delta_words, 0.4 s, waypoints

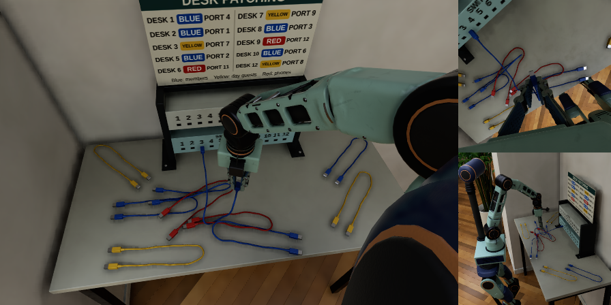R 35 634 418, 1 99 10, 98 1 -21, 13. Base. Camera 820, 1 77 64, 100 -2 0

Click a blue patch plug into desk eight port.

R right 43 up 47 away 134 tipaway 9 ccw 15 tipright 3 close 13 B500500500
